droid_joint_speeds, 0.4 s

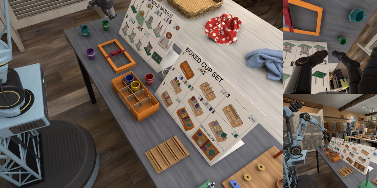R joints -11 15 23 109 6 40 -84, 600 376 176, 17 30 -94, -39 89 22, 12, tips 0 -19 175, 30 126 155, 0 17 178, -30 126 155. Torso joints 335. Base. Camera 415 -714 863, 20 57 -80, 94 -33 0

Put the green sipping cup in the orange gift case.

[-0.34, 0.35, -0.04, -0.29, -0.26, 0.10, 0.43, 0.92, 0.000, 0.000, 0.000, 0.000, 0.000, 0.000, 0.000, 0.000, 0.000, 0.000, 0.000, 0.000, 0.000, 0.000, 0.000, 0.000]
